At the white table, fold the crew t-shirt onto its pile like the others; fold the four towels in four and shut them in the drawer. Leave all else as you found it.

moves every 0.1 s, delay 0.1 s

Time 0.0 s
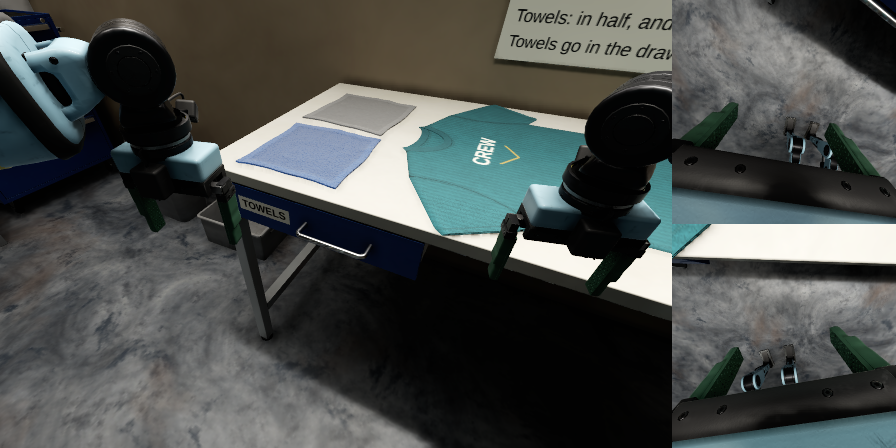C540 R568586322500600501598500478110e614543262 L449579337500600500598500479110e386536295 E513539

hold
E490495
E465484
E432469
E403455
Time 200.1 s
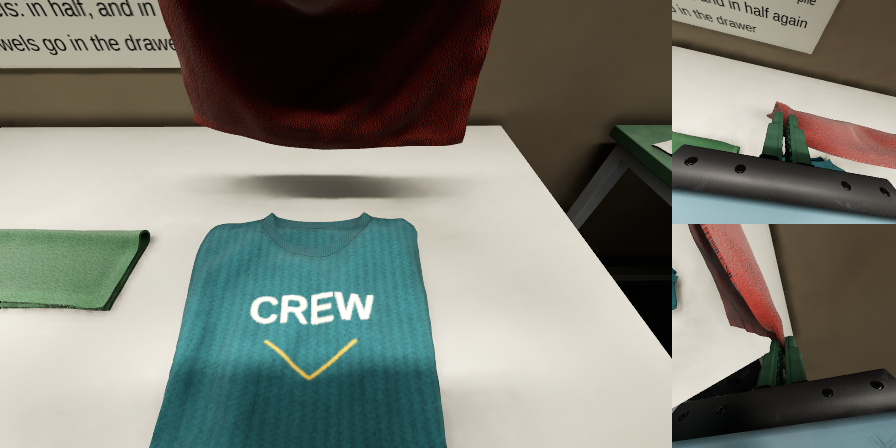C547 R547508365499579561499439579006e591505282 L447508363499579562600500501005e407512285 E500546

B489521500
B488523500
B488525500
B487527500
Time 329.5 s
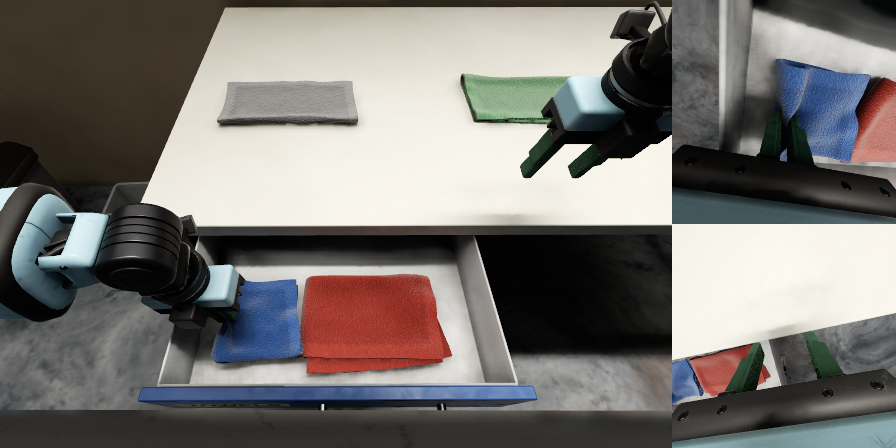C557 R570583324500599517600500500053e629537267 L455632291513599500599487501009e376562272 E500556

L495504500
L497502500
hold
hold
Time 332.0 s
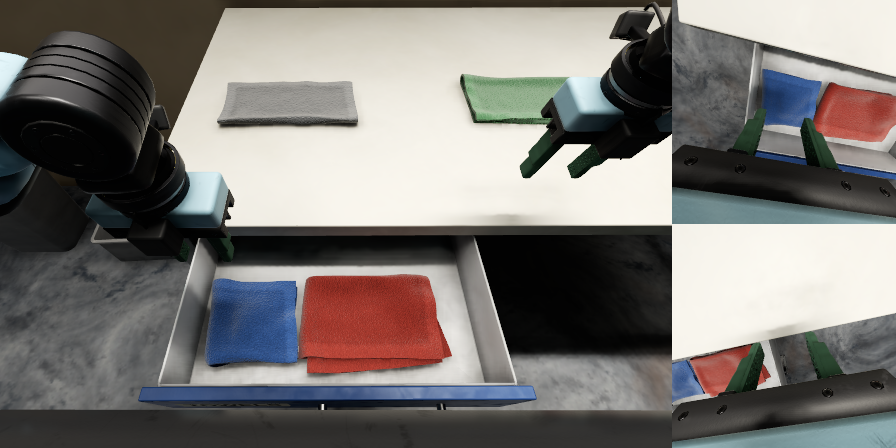C557 R570583324500599517600500500053e629537267 L459592299501600506600499501045e382542281 E500556

L507489524504500501500
L507495527504500500500
L508498533504500500500
L508499539505500500503
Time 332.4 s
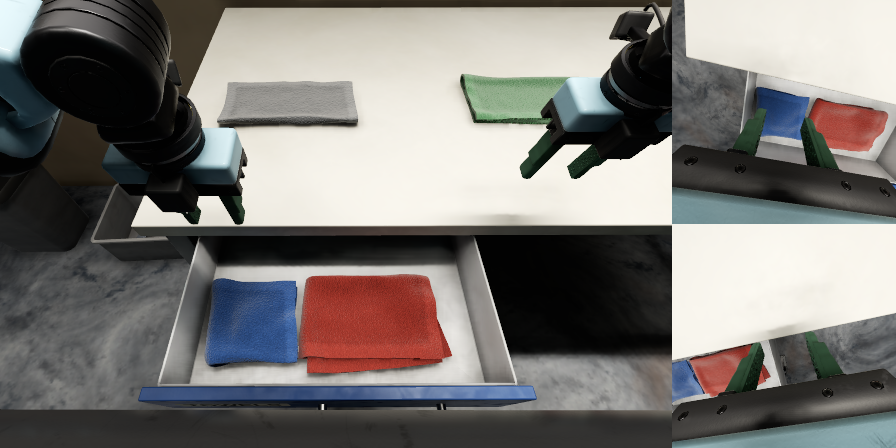C557 R570583324500599517600500500053e629537267 L462587310500599511600500501045e387539284 E500556

L509499544506500500500e516497510
L509499548506500500500
L510498552506500500500
L510499554506500500500
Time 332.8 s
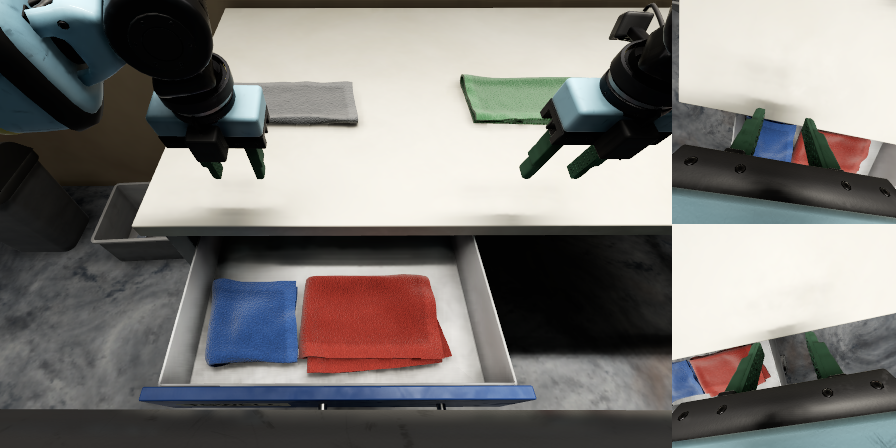C557 R570583324500599517600500500053e629537267 L466587330500598519600500501048e394539289 E500556

L510499556506500500500
L510499556506500500503e528498512
L509499555506500499500e530498512
L509498553506500500503e531499510
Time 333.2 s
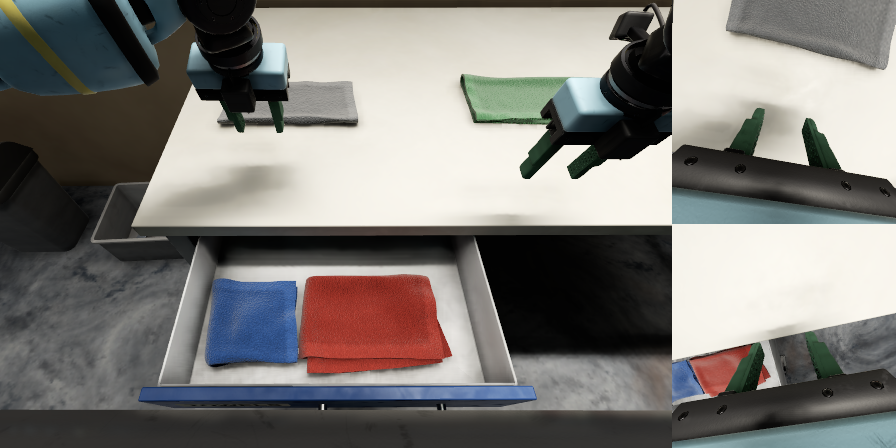C557 R570583324500599517600500500053e629537267 L470586354499596526600500501051e406539294 E500556

L508499550506500500500
L508499547506500500500
L507499541505500500500
L506499535504500500500
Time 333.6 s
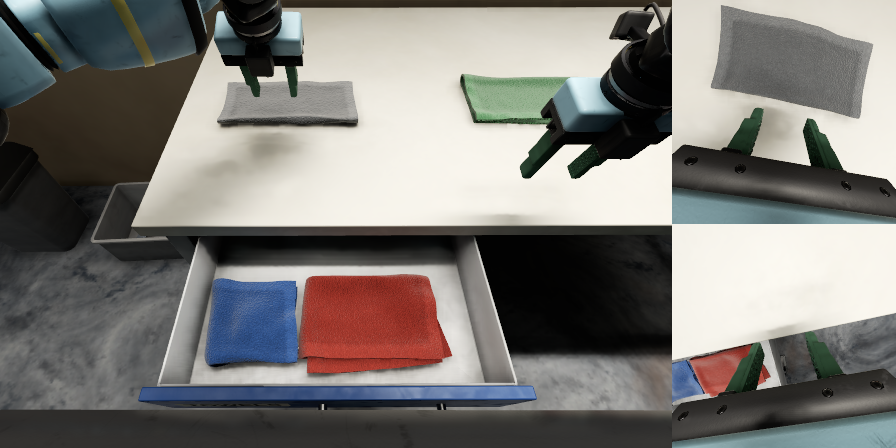C557 R570583324500599517600500500053e629537267 L473586375499594533600500501052e420540299 E500556

L505500529504500500503
L504500522
L502500512
hold
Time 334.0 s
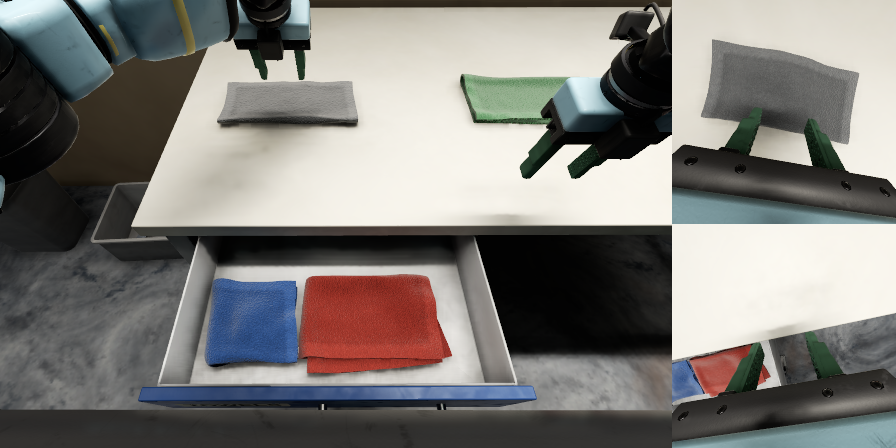C557 R570583324500599517600500500053e629537267 L475586386499593537600500501055e433540300 E500556

hold
hold
hold
L499500500 B500499500
L497500500 B500497500
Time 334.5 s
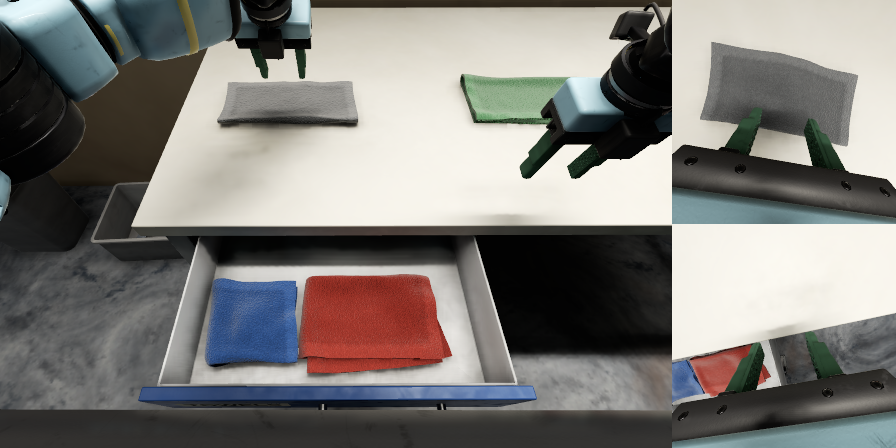C557 R570583324500599517600500500053e629537267 L475586386499593537600500501055e434541300 E500556

L496500500 B500496500
L496500500 B501495500
L494500499 B501494500
L493500499 B501493500
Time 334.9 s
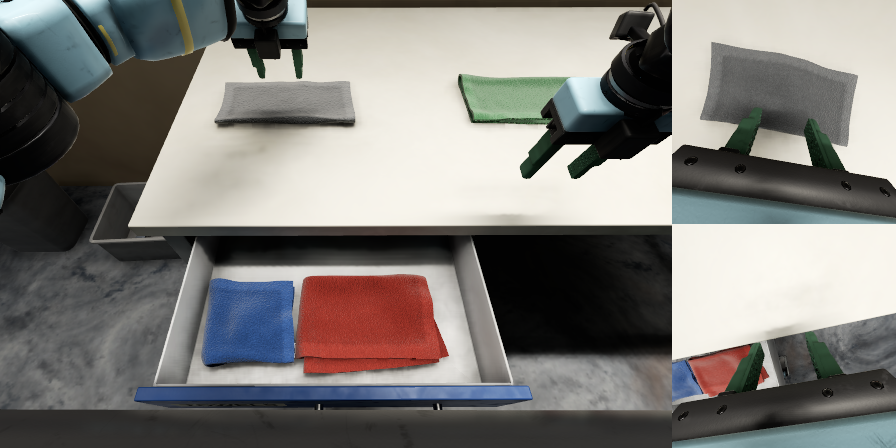C557 R570583324500599517600500500053e629537267 L473586386499593537600500501055e433541301 E500556

L492500499 B501492500
L490500499 B501490500
L490500499 B501489500
L489500499 B501489500
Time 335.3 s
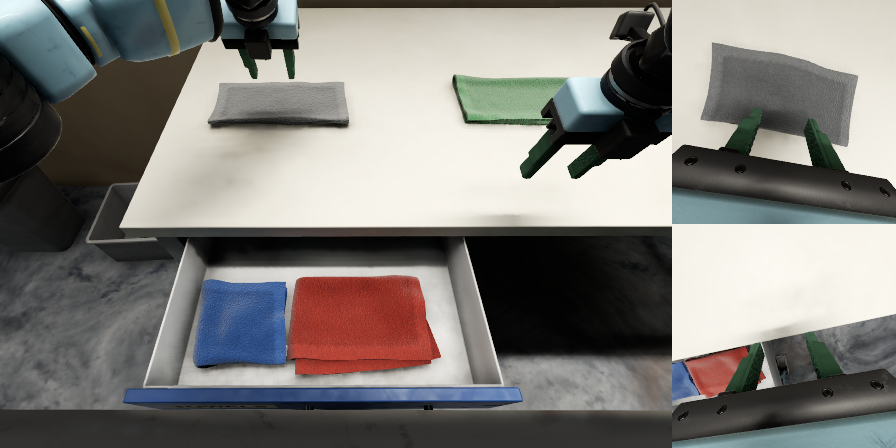C557 R570583324500599517600500500053e629537267 L469586386499593537600500501055e429541300 E500556

L488500498e487496498 B501488500
L486500498 B502487501
L486499499 B502486501
L486501499 B502486500
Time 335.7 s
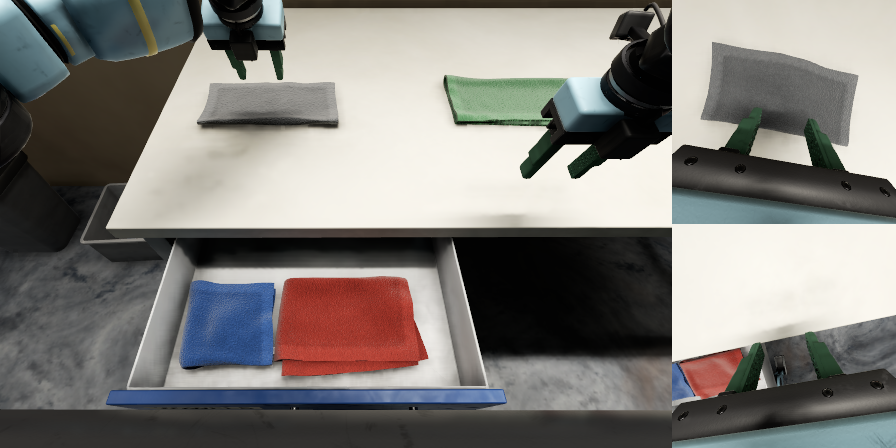C557 R570583324500599517600500500053e629537267 L464585385499593537600500501055e424540300 E500556

L485501498 B501485500
L484500498 B501484500
L484500498 B502484500
L484500498 B502484500
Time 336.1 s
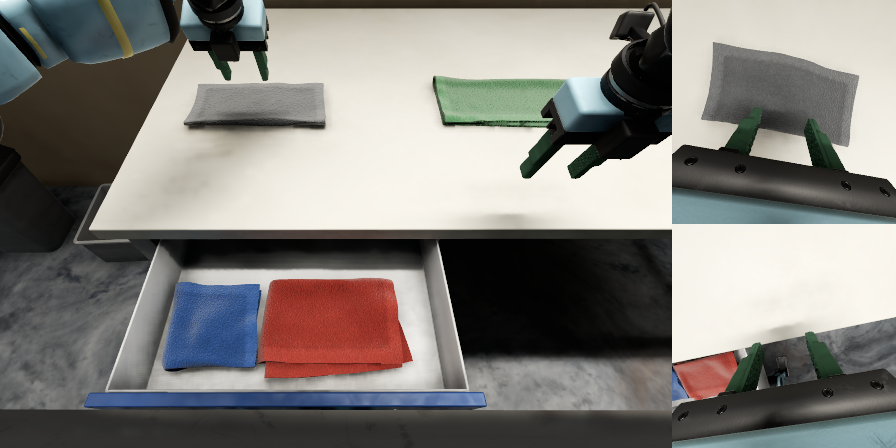C557 R570583324500599517600500500053e629537267 L458586384499593537600500501055e418540298 E500556

L484501499 B502484500
L483500498 B502483501
L484499498 B502483501
L484500499 B502483500
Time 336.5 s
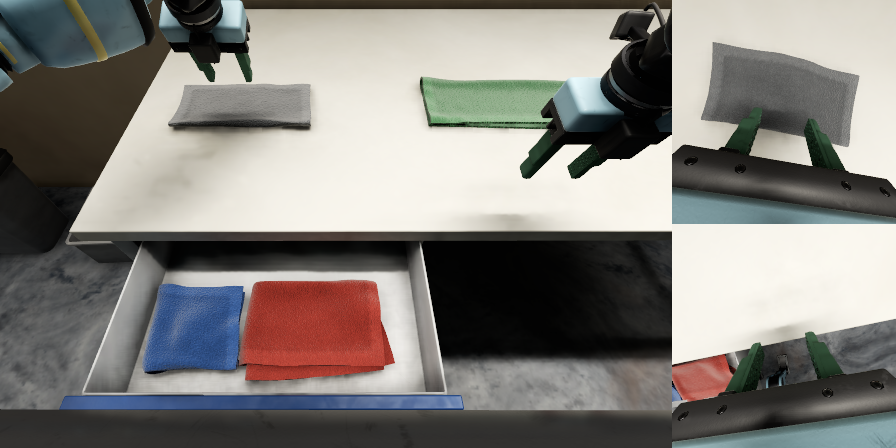C557 R570583324500599517600500500053e629537267 L450586383499593537600500501055e412541297 E500556

L483500499 B502483500
L483500498 B502483500
L484500498 B502484500
L484500498e488498494 B502484500
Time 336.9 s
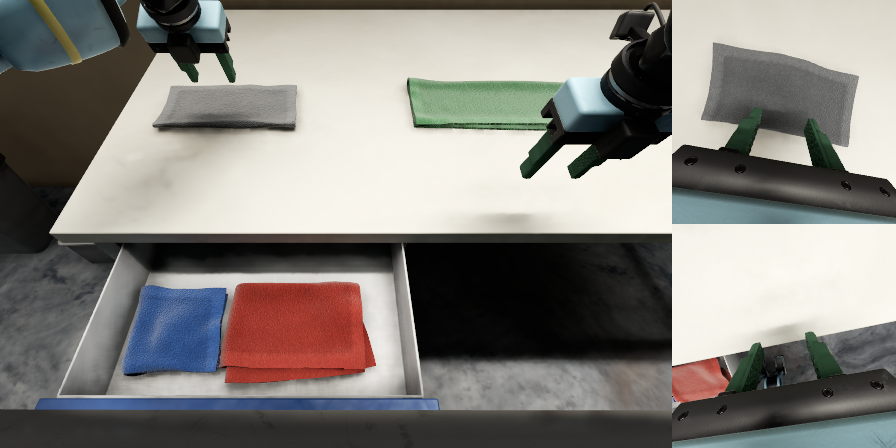C557 R570583324500599517600500500053e629537267 L443585382499593537600500501055e406541295 E500556

L484500498e488497494 B501485500
L485500498 B501485500
L486500498 B502486500
L487499499 B502487501
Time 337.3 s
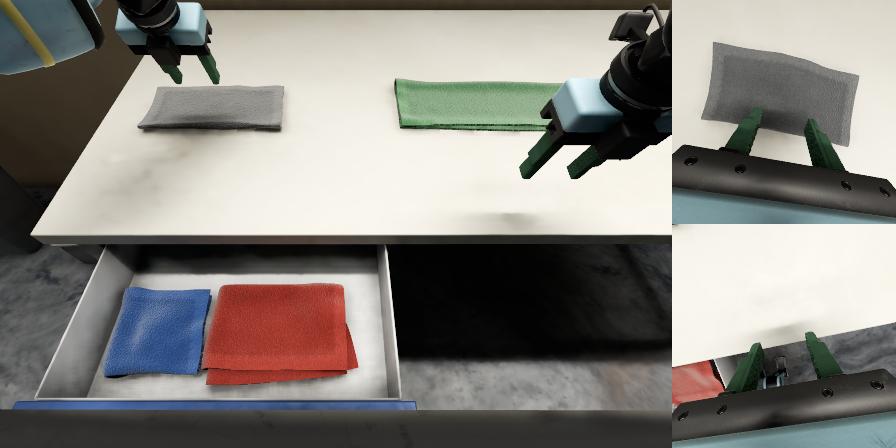C557 R570583324500599517600500500053e629537267 L436586382499593537600500501055e402541293 E500556

L487501499 B501487501
L488501499 B501488500
L490499498 B501489500
L490500499 B501490500
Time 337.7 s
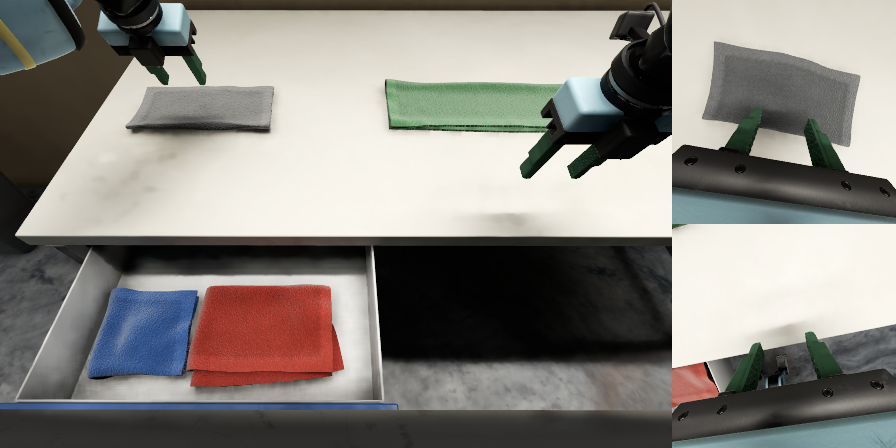C557 R570583324500599517600500500053e629537267 L431586381499593537600500501055e398541291 E500556

L490501499 B501491500
L492500499 B501492500
L493500499 B501494500
L494500500 B501495500
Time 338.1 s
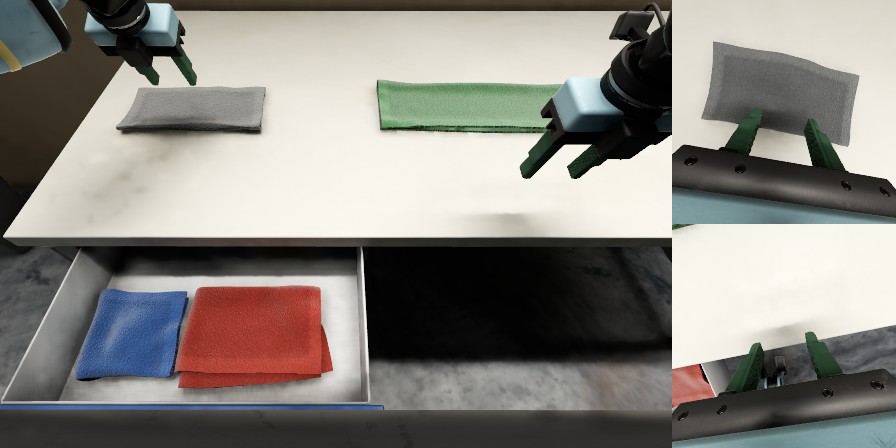C557 R570583324500599517600500500053e629537267 L427586380499593537600500501055e396542290 E500556

L496500500 B501496500
L497500500 B500497500
B500498500
hold
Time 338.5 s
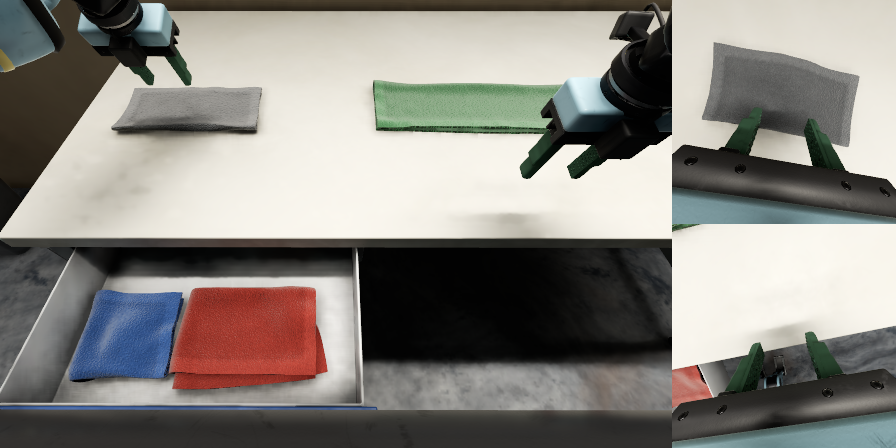C557 R570583324500599517600500500053e629537267 L425586380499593537600500501055e395542289 E500556

hold
R500500502e499505501
R500500508501500500500e498505504 L500501501
R501501516502500500500e495502506 L500501502
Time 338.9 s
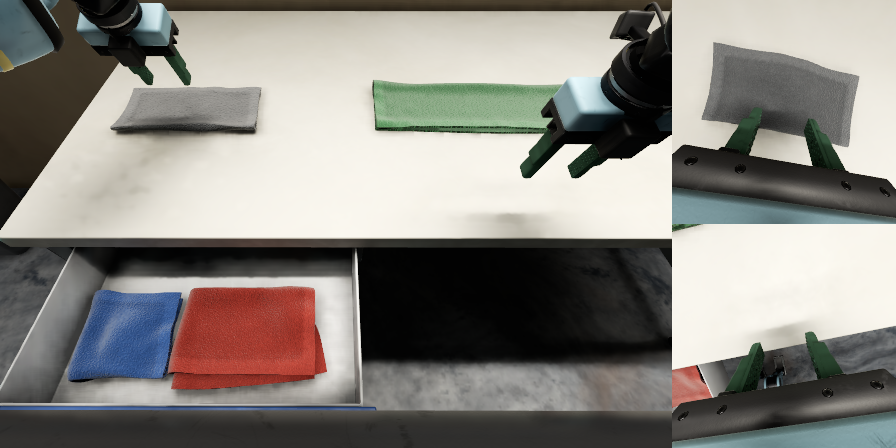C557 R570582324500599517600500500053e629537267 L425585380499593537600500501055e395541289 E500556

R501501524503500500500e493499509 L501500504
R502502529503500500500 L501503503
R502502534503500500500 L501504504
R502503537503500500500 L500504505
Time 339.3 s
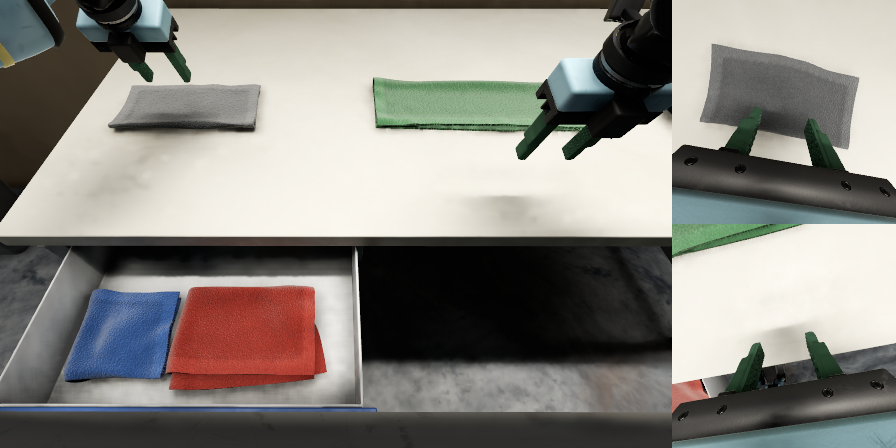C557 R571582333500598520600500500053e626537270 L425585381499593537600500501055e396541290 E500556

R502503539504501500500 L500505505
R502503541505501500500 L500505505
R502502543505500500500e482498517 L501504505
R503503543505500500500 L501504505
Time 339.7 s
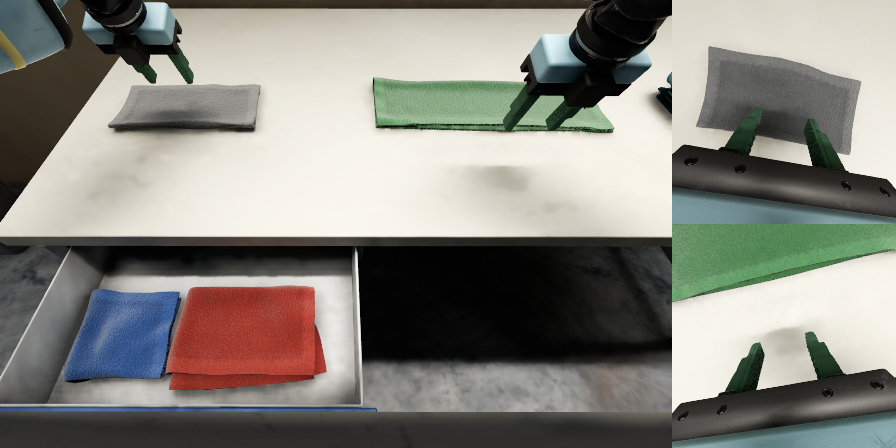C557 R572583350500597525600500500053e620538277 L425586383499593537600500501055e398542291 E500556

R503502543505500500500 L500504505
R502503541504500500500 L500505505
R502502539504500500500 L501504505
R502503536504501500500 L501504504
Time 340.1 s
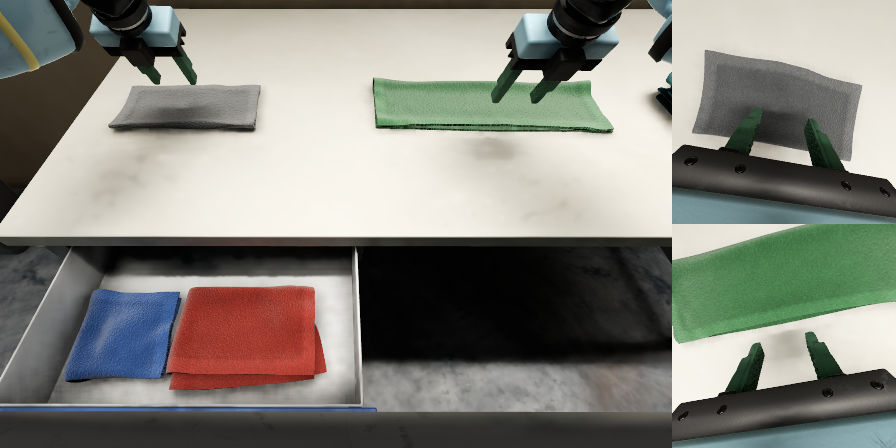C557 R573584369500595531600500500053e610539285 L425588385499593537600500501055e401543292 E500556

R502502532504501500500 L500503504
R501501528504500500500 L500502503
R501501522503500500500 L501502503
R501501516502500500500
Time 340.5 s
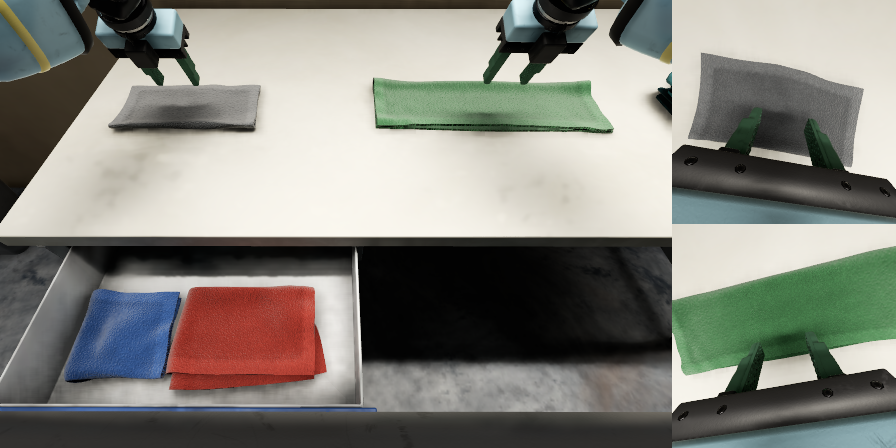C557 R574585383500593536600500499053e600540292 L425590387499593537600500501055e403544293 E500556

R501501509 L500501501
R500500503
hold
hold
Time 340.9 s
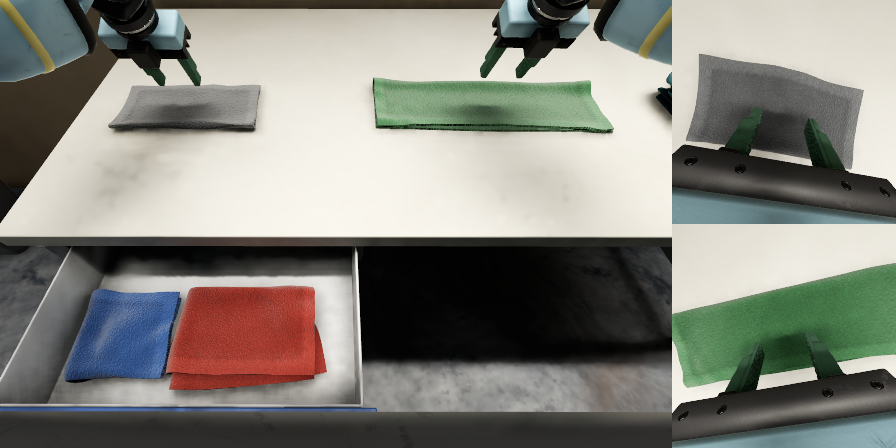C557 R574585387500593537600501499053e596541294 L426590388499593537600500501055e404544294 E500556

R501505502 L500503501
R502510504 L500506503
R501514505e495503502 L500509504
R501515506 L500510504
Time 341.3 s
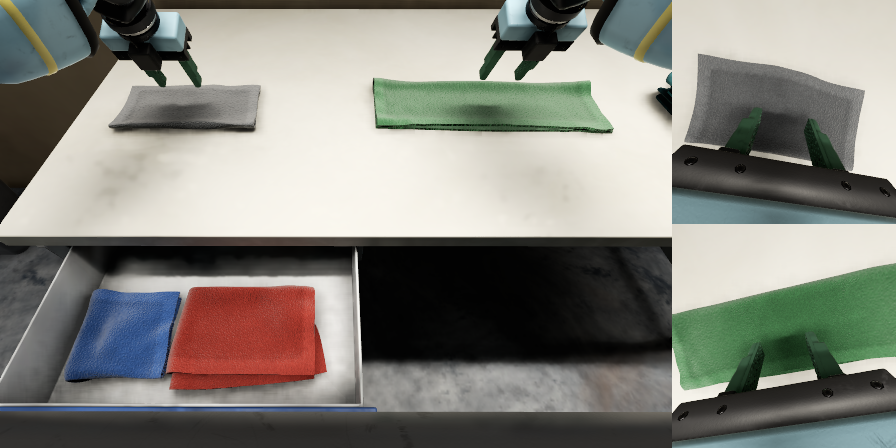C557 R575587388500593537600500499053e595542294 L426592388499593537600500501055e404545294 E500556

R502517506 L499511504
R502518506 L500511504
R502517505 L500511504
R501515503 L500511502
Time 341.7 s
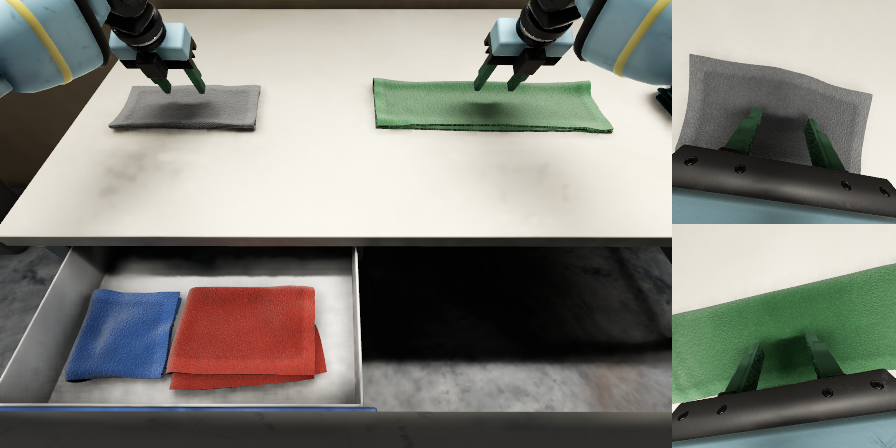C557 R575595391500593537600500499053e592545295 L425596390499593537600500501055e407547295 E500556

R501514501 L500511501
R500512501 L500510500
R500511500 L500510500
R500511500 L499510500
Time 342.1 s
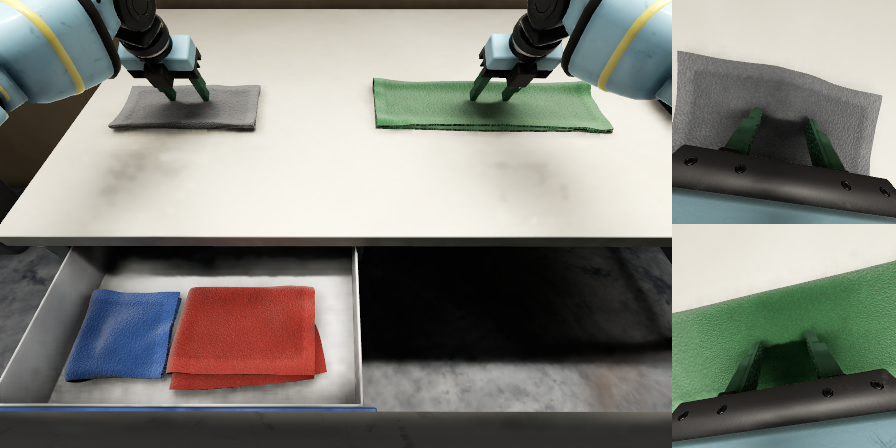C557 R576601392500593537600500499053e590548296 L426601391499593537600500501055e408550295 E500556

R500508500 L500508500
R500506500 L500506500500501500497
hold
L500504500500500500500
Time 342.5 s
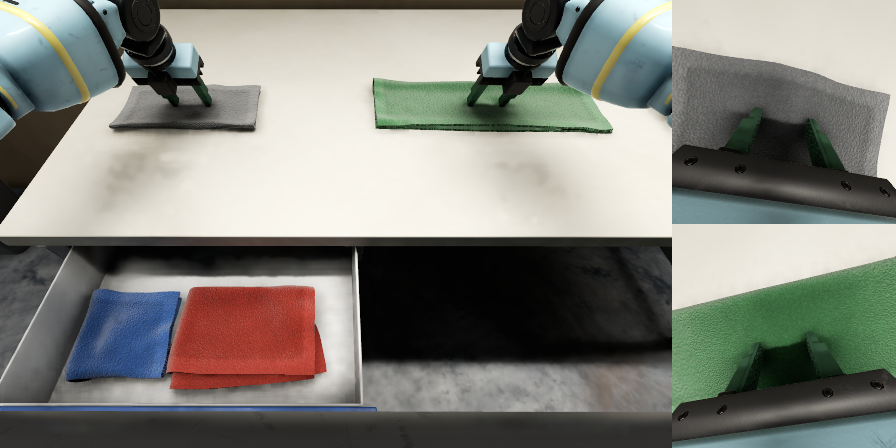C557 R576603392500593538600500499053e590550296 L426604391500593537600500501055e408551296 E500556

L500504500500500500496
R500505500 L500504500500500500509
hold
hold
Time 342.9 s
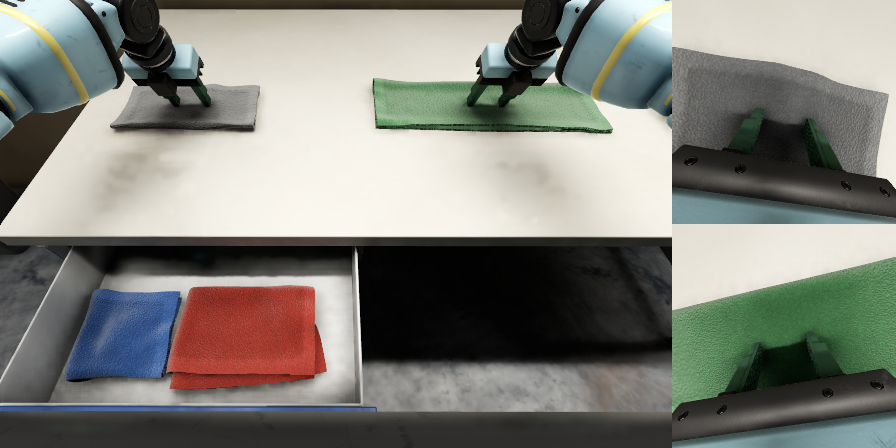C557 R575603392500593538600500499053e590550296 L426604391500592538600500501053e407551295 E500556

R500505500500500500492 L500504500499500500492
hold
hold
hold
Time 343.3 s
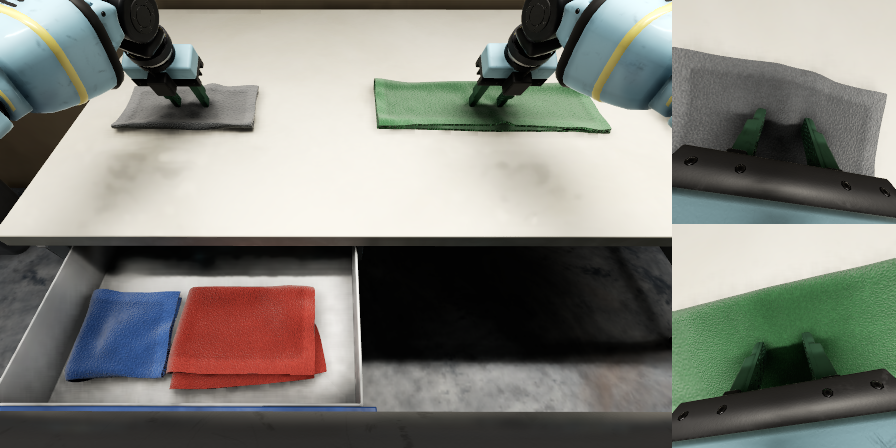C557 R575603392500592538600500499046e591550296 L425604391500592538600500501046e407551295 E500556

R500505500499500501493 L500504501499500501493
hold
R500505500499500500500
hold
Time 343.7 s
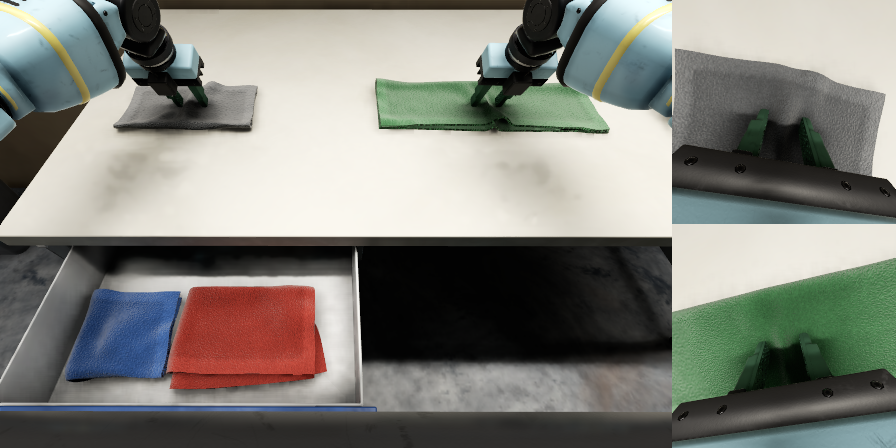C557 R576603392499592538600501499039e591550296 L426604391500593538600500501039e408551296 E500556

hold
R500505500499500500493 L500504500500500500493
hold
hold
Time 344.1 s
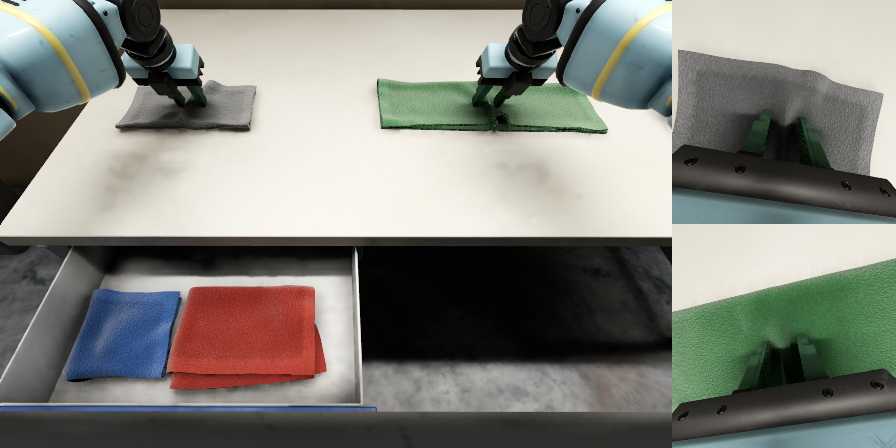C557 R576603392500593538600500499032e590550296 L426604391500593538600500501032e408551296 E500556

hold
R500505500500500500493 L499504500499500500493
hold
hold
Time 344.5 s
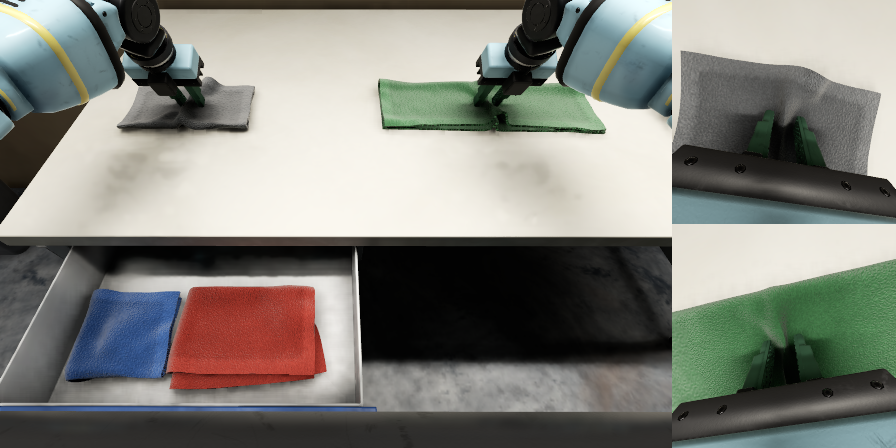C557 R575603392500592538600500499026e591550296 L426604391500593538600500501025e408551295 E500556

hold
R500505500499500500492 L500504500500500500493
hold
hold
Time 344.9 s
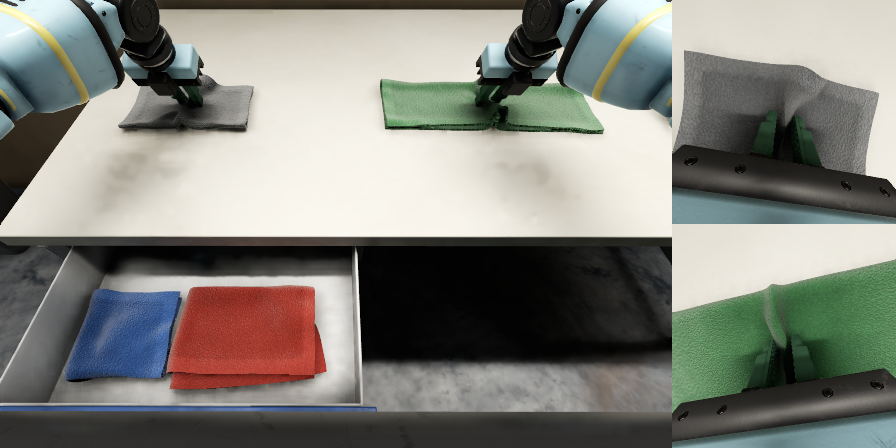C557 R576603392500592538600501499019e591550296 L426604391500592538600500501019e407551295 E500556

hold
R500505500499500500493 L499504501499500501492
hold
L500505500499500500493
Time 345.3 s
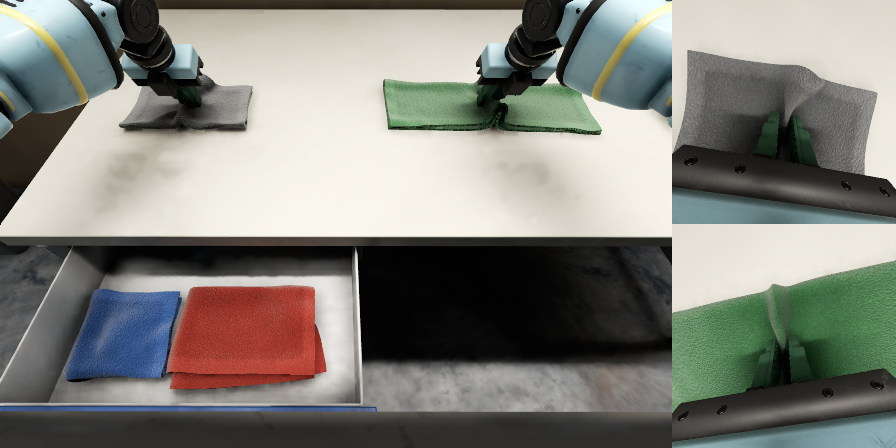C557 R576603392500592538600501499013e591550296 L425604391500592538600500501014e408551295 E500556

L500505500499500500493
R500506500499500500493
R500506500499500500493
hold
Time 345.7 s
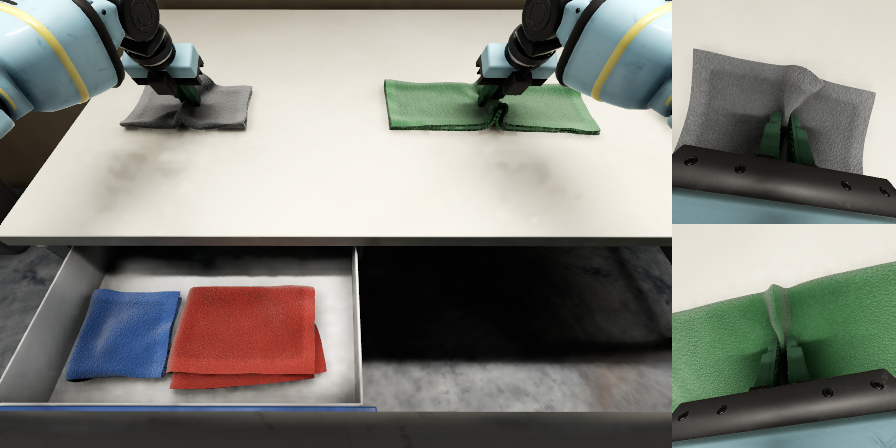C557 R575603392500592538600501499009e590550296 L426603391500593538600500501010e408551296 E500556

L499506500499500500505
R500505500499500500495 L499506500499500500490
hold
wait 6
R500499499 L499502500
